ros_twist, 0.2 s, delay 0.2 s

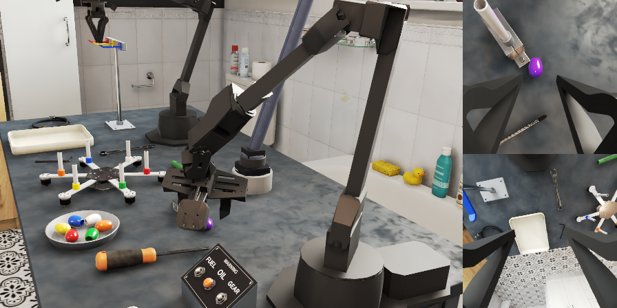R 301 -468 323, 0 3 -100, 0 100 3, 66. L 182 205 49, -22 -44 -87, -86 52 -4, 44. Camera 451 988 452, -35 -88 -32, -93 36 3

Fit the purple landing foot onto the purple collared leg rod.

right_twist: {linear: {x: 0.000, y: 0.000, z: 0.000}, angular: {x: 0.00, y: 0.00, z: 0.00}}
right_gripper: {position: 0.066}
left_twist: {linear: {x: -0.003, y: -0.033, z: -0.067}, angular: {x: -0.02, y: 0.01, z: 0.07}}
left_gripper: {position: 0.044}
